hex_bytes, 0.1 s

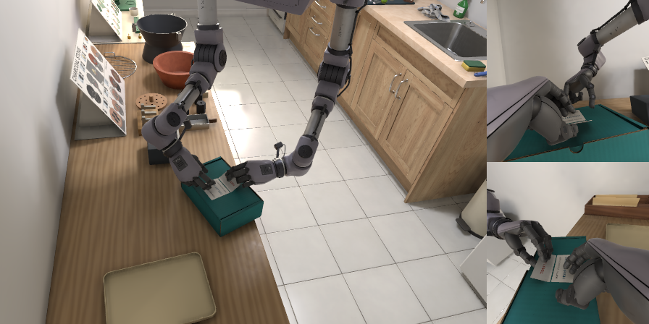R -48 851 864, 53 78 32, 39 11 -91, 39, tips 15 19 124, 23 75 125, 5 73 125, -11 40 66, -27 37 59. L 31 846 868, -77 63 10, 57 61 56, 22, tips 14 -25 124, 22 -62 126, 5 -61 125, -11 -40 65, -27 -38 58. Base. Camera 1748, 5 67 74, 100 -8 0

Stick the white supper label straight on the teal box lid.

80080080080080080081B80080080080080080080080080080080080080080080080F80C7EC800800800C24800800800800800800800800800800800800800800800800800800
